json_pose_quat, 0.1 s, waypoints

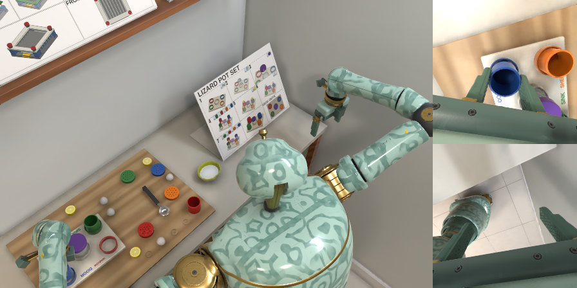R 305 -458 185, -1 1 -100, 0 -100 -1, 110. L 400 517 78, 6 17 -98, 95 -32 0, 45. Base. Camera -231 405 1199, 52 -37 -77, -58 -81 0
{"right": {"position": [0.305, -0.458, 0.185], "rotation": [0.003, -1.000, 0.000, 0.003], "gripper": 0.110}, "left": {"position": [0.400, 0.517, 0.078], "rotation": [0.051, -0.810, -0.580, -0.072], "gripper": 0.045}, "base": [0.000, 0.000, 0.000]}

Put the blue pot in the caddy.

{"right": {"position": [0.305, -0.457, 0.186], "rotation": [0.000, -1.000, 0.000, 0.000]}, "left": {"position": [0.400, 0.517, 0.058], "rotation": [0.050, -0.813, -0.575, -0.073], "gripper": 0.035}}
